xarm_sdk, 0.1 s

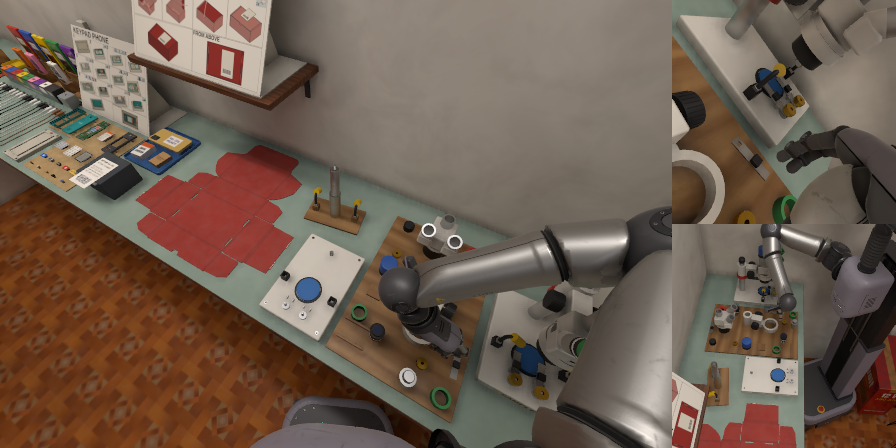R 283 -175 97, 0 0 -100, -34 -94 0, 65, tips 13 0 104, 20 78 106, 5 78 105, -8 34 55. Base. Camera 124 5 684, 59 5 -81, 8 -100 0
arm.set_servo_cartesian([283.0, -174.5, 97.3, -179.8, 0.3, -20.1])
arm.set_gripper_position(686)
arm.move_thumb(12.6, 0.1, 104.4)
arm.move_index(19.8, 78.0, 105.5)
arm.move_middle(5.2, 77.6, 104.8)
arm.move_ring(-8.3, 33.9, 55.2)
base.move(0.0, 0.0, 0.0)

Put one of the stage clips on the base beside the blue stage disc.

arm.set_servo_cartesian([287.8, -179.1, 101.7, -179.8, 0.3, -20.1])
arm.set_gripper_position(603)
arm.move_thumb(12.6, 7.1, 104.4)
arm.move_index(19.8, 72.0, 105.5)
arm.move_middle(5.2, 70.6, 105.8)
arm.move_ring(-8.3, 33.8, 55.1)
